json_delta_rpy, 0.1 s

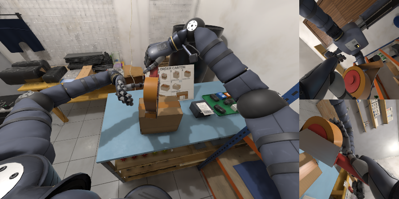R 572 156 1178, 30 39 -87, -56 81 17, 0, tips 65 96 79, 21 40 78, 5 41 75, -12 40 69, -28 41 65. L 426 155 1139, 3 -100 4, 99 2 -16, 96, tips 15 31 112, 21 -124 112, 4 -125 113, -13 -125 109, -29 -118 91. Base. Head 17 43. Camera 130 25 1399, 70 22 -68, 30 -96 0

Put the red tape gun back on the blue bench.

{"left": {"position": {"x": 1.6, "y": -9.0, "z": -0.5}, "rotation": {"roll": -0.2, "pitch": 0.0, "yaw": -0.3}}}
